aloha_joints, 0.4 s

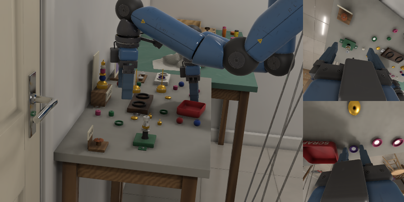R joints 42 -13 114 -4 -109 -27, 255 -390 22, -14 4 -99, -26 -96 0, 37. L joints -30 33 78 0 -111 30, 547 -54 155, 0 0 -100, 0 -100 0, 94. Torso joints 735. Base. Camera 708 1283 581, -17 -93 -32, -99 15 7
[-0.523, 0.583, 1.363, 0.000, -1.946, 0.523, 1.00, 0.728, -0.222, 1.992, -0.064, -1.898, -0.476, 0.39, 0.735, 0.000, 0.000, 0.000]

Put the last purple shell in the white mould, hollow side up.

[-0.523, 0.583, 1.363, 0.000, -1.946, 0.523, 1.00, 0.726, -0.226, 1.981, -0.064, -1.885, -0.473, 0.24, 0.735, 0.000, 0.000, 0.000]
